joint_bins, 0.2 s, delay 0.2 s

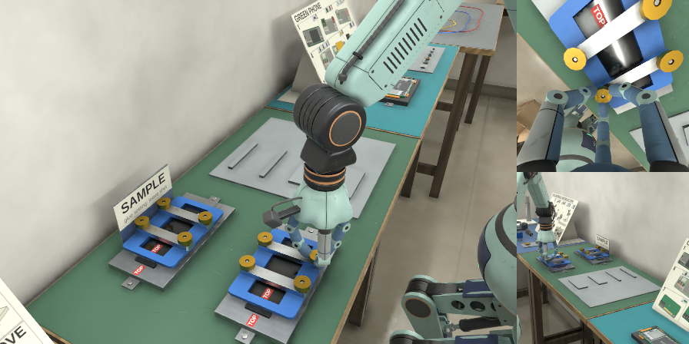R joints -46 18 111 -12 44 116, 296 323 52, 0 0 -100, 47 -88 0, 21, tips 0 -18 146, 17 9 146, -15 10 145. Torso joints 146. Base. Camera 137 805 554, 40 -73 -56, -88 -47 -2

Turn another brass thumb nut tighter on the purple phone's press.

127 126 128 128 130 68 53 128 124 128 130 129 128 125 129 128 128 128 128 128
